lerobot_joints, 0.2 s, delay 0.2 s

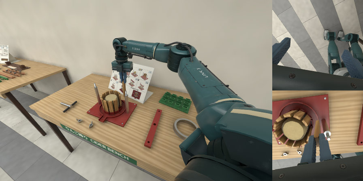R joints 106 35 -104 58 -77 93 74, 591 -300 258, 0 -1 -100, -79 -62 0, 9. L joints 129 67 -94 107 -64 115 37, 363 327 391, -1 -1 -100, -15 -99 1, 110. Torso joints 404. Base. Head -35 34. Camera 102 -51 551, 68 -48 -56, -58 -82 0
{"right_j1.pos": 105.9, "right_j2.pos": 35.2, "right_j3.pos": -104.3, "right_j4.pos": 58.4, "right_j5.pos": -76.8, "right_j6.pos": 92.7, "right_j7.pos": 73.6, "right_grip.pos": 8, "left_j1.pos": 128.5, "left_j2.pos": 66.6, "left_j3.pos": -94.4, "left_j4.pos": 106.6, "left_j5.pos": -64.4, "left_j6.pos": 114.7, "left_j7.pos": 36.8, "left_grip.pos": 100, "t1.pos": 404.4, "forward.pos": 0.0, "left.pos": 0.0, "turn_left.pos": 0.0, "pan.pos": -35.1, "tilt.pos": 34.0}

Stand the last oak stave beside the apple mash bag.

{"right_j1.pos": 101.6, "right_j2.pos": 29.5, "right_j3.pos": -104.3, "right_j4.pos": 56.0, "right_j5.pos": -77.5, "right_j6.pos": 88.5, "right_j7.pos": 82.4, "right_grip.pos": 0, "left_j1.pos": 128.5, "left_j2.pos": 66.5, "left_j3.pos": -94.4, "left_j4.pos": 106.6, "left_j5.pos": -64.3, "left_j6.pos": 114.7, "left_j7.pos": 36.8, "left_grip.pos": 100, "t1.pos": 404.4, "forward.pos": 0.2, "left.pos": 0.2, "turn_left.pos": 0.0, "pan.pos": -35.1, "tilt.pos": 34.0}
